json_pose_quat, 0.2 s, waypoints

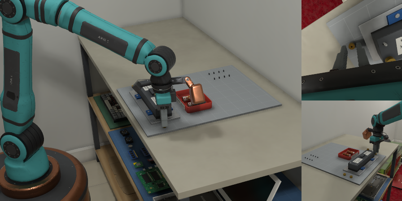R 631 -286 34, 0 0 -100, -2 100 0, 23. Camera 541 -1786 898, 3 89 -46, 100 -7 -7
{"arm": {"position": [0.631, -0.286, 0.034], "rotation": [0.001, 0.008, -1.000, -0.001], "gripper": 0.023}}

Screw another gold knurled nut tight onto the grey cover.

{"arm": {"position": [0.631, -0.287, 0.023], "rotation": [0.001, 0.173, -0.985, -0.002]}}
